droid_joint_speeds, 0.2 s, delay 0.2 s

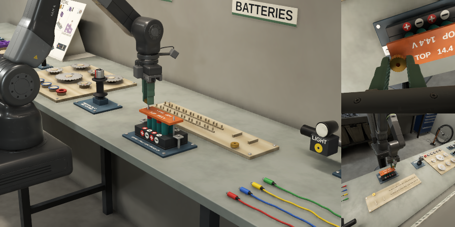R joints -1 33 100 0 47 -167, 481 -61 124, -1 0 -100, -21 -98 0, 25. Torso joints 503. Camera -532 -1463 693, 58 74 -34, 79 -62 1

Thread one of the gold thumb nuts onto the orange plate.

[0.01, 0.05, 0.02, 0.00, -0.07, -0.01, 0.91, 0.000]
